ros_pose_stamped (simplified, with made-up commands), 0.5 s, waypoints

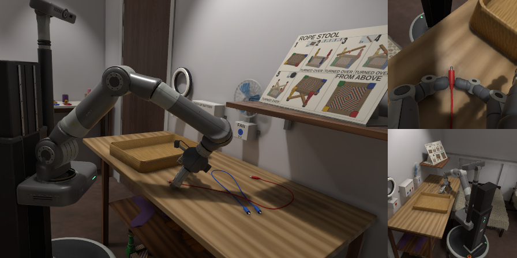R 527 -21 9, -54 21 -82, 21 97 11, 9, tips 0 -19 158, 30 124 157, 0 14 160, -30 125 157. Base. Camera 569 -978 439, 2 98 -22, 100 0 8
pose: {position: {x: 0.5274, y: -0.0212, z: 0.0086}, orientation: {x: -0.084, y: -0.949, z: -0.085, w: 0.290}}
gripper: {position: 0.0095}
thumb: {thumb_x: 0.0000, thumb_y: -0.0186, thumb_z: 0.1578}
index: {index_x: 0.0303, index_y: 0.1245, index_z: 0.1572}
middle: {middle_x: 0.0000, middle_y: 0.0142, middle_z: 0.1600}
ring: {ring_x: -0.0303, ring_y: 0.1248, ring_z: 0.1569}
base: {forward: 0.0000, left: 0.0000, turn_left: 0.000}

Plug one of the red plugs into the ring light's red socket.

pose: {position: {x: 0.5247, y: -0.0211, z: 0.0165}, orientation: {x: -0.083, y: -0.948, z: -0.091, w: 0.292}}
gripper: {position: 0.0000}
thumb: {thumb_x: 0.0000, thumb_y: -0.0141, thumb_z: 0.1561}
index: {index_x: 0.0303, index_y: 0.1220, index_z: 0.1592}
middle: {middle_x: 0.0000, middle_y: 0.0062, middle_z: 0.1571}
ring: {ring_x: -0.0303, ring_y: 0.1223, ring_z: 0.1594}
